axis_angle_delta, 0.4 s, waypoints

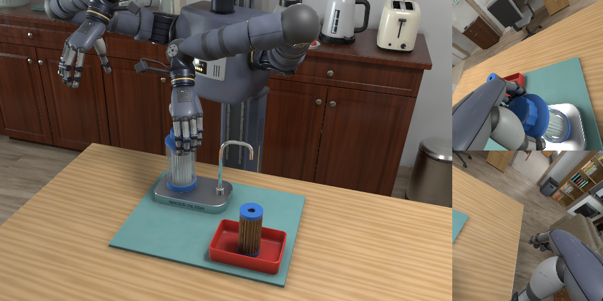R 510 -101 310, 0 0 -100, 100 0 0, 96, tips 15 -12 123, 21 106 124, 4 106 125, -13 107 122, -28 104 102. L 462 146 177, -1 0 -100, -74 -67 1, 74, tips 16 -4 125, 21 -93 125, 3 -92 125, -13 -87 122, -28 -86 109. Camera 1268 780 760, -73 -45 -51, -54 84 3

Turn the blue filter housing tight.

right position: 0.0 -0.1 0.0; rotation: -0.16 -0.28 -0.95 0.1
left position: -0.3 -0.1 0.0; rotation: 0.00 -0.01 -1.00 49.8; gripper: 5.6; thumb: 0.1 -4.2 -0.7; index: 0.0 2.5 -0.1; middle: 0.1 1.2 -0.1; ring: 0.1 0.6 0.0; little: 0.0 -0.4 0.0
